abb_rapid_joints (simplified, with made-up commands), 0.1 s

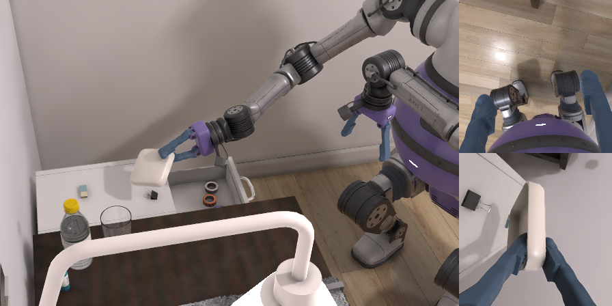R joints 25 37 -28 81 157 35 -23, 686 -436 208, 93 -28 -24, 24 -3 97, 7. L joints 87 1 -84 96 88 -96 96, 369 -75 323, 0 0 -100, 0 -100 0, 100. Torso joints 13. Camera 1417 551 1286, -53 -54 -65, -75 66 5
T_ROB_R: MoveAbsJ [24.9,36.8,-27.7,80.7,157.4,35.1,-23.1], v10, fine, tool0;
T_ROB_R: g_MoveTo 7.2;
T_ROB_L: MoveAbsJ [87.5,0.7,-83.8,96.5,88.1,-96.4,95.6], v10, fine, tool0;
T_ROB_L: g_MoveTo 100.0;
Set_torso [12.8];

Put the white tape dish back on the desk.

T_ROB_R: MoveAbsJ [26.9,40.5,-31.9,82.6,161.0,35.2,-29.0], v200, fine, tool0;
T_ROB_R: g_MoveTo 0.9;
